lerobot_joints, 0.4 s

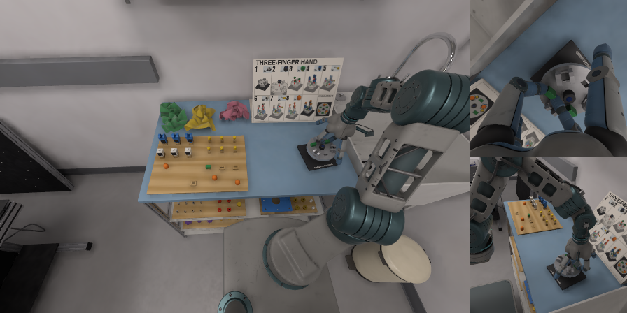R joints 65 -45 22 112 -5 39 -118, 510 -264 83, 15 2 -99, -20 98 -1, 15, tips 0 -16 155, 109 0 150, 0 18 156, -97 0 156. Torso joints 591. Base. Head -2 57. Camera 8 162 731, 55 -2 -83, -3 -100 0
{"j1.pos": 65.1, "j2.pos": -44.7, "j3.pos": 22.1, "j4.pos": 111.7, "j5.pos": -5.2, "j6.pos": 38.7, "j7.pos": -118.2, "grip.pos": 9, "thumb_x.pos": 0.0, "thumb_y.pos": -16.1, "thumb_z.pos": 154.8, "index_x.pos": 108.9, "index_y.pos": 0.0, "index_z.pos": 150.3, "middle_x.pos": 0.0, "middle_y.pos": 17.7, "middle_z.pos": 156.0, "ring_x.pos": -97.3, "ring_y.pos": 0.0, "ring_z.pos": 156.1, "t1.pos": 591.4, "forward.pos": 0.0, "left.pos": 0.0, "turn_left.pos": 0.0, "pan.pos": -1.9, "tilt.pos": 56.6}

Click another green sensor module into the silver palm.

{"j1.pos": 64.9, "j2.pos": -44.7, "j3.pos": 23.6, "j4.pos": 112.0, "j5.pos": -4.7, "j6.pos": 37.1, "j7.pos": -118.4, "grip.pos": 0, "thumb_x.pos": 0.0, "thumb_y.pos": 6.8, "thumb_z.pos": 141.1, "index_x.pos": 108.7, "index_y.pos": 0.0, "index_z.pos": 150.7, "middle_x.pos": 0.0, "middle_y.pos": -19.8, "middle_z.pos": 128.6, "ring_x.pos": -97.2, "ring_y.pos": 0.0, "ring_z.pos": 156.2, "t1.pos": 590.6, "forward.pos": 0.1, "left.pos": 0.0, "turn_left.pos": 0.0, "pan.pos": -2.0, "tilt.pos": 56.5}
